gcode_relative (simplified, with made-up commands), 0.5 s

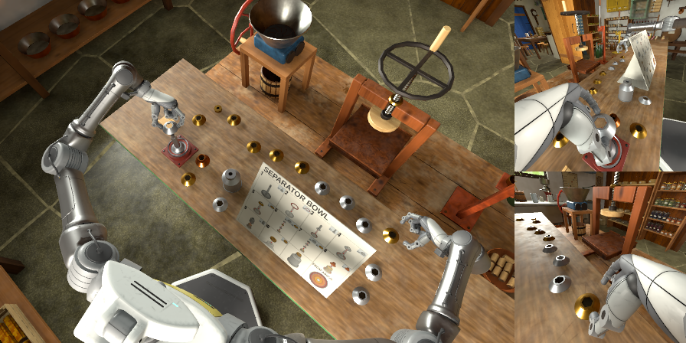R 635 -551 50, -19 46 -87, 93 36 -2, 38, tips 13 13 128, 16 88 128, 7 47 80, -11 44 71. L 600 369 168, -43 -26 -86, -55 83 2, 31, tips 14 -18 124, 19 -82 125, 7 -48 68, -12 -46 60. Base. Camera 173 -191 1155, 37 18 -91, 43 -90 0

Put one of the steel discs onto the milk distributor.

T1 G91 G1 X0.0 Y0.0 Z0.0 A0.0 B0.0 C0.0 S38.3
T2 G91 G1 X-8.2 Y-5.5 Z-65.9 A0.0 B0.0 C0.0 S15.6
T2 M100 (thumb) 1.2 0.3 0.4
